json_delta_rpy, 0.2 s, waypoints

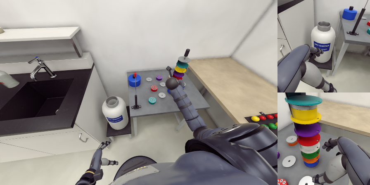R 513 -475 617, 52 -13 -85, -15 -99 6, 79, tips 15 0 124, 23 94 125, 6 94 125, -10 40 66, -21 39 59. L 262 81 509, 11 -63 -77, -98 -18 0, 96, tips 15 12 123, 21 -106 124, 4 -106 125, -13 -107 122, -28 -104 102. Base. Head -21 49. Camera 123 -28 1134, 61 -24 -75, -36 -93 0

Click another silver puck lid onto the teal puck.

{"right": {"position": {"x": 9.1, "y": 19.9, "z": -41.4}, "rotation": {"roll": 1.1, "pitch": 10.9, "yaw": 4.1}, "thumb": {"thumb_x": 0.1, "thumb_y": 0.0, "thumb_z": 0.0}, "index": {"index_x": 0.0, "index_y": 0.2, "index_z": 0.0}, "middle": {"middle_x": -0.1, "middle_y": 0.1, "middle_z": 0.0}, "ring": {"ring_x": -0.1, "ring_y": 0.8, "ring_z": -0.5}, "little": {"little_x": 0.4, "little_y": -0.2, "little_z": -0.2}}, "left": {"position": {"x": 0.0, "y": 0.6, "z": 0.1}, "rotation": {"roll": -0.1, "pitch": 0.0, "yaw": 0.0}}, "base": {"forward": 0.1, "left": 0.0, "turn_left": 0.0}}
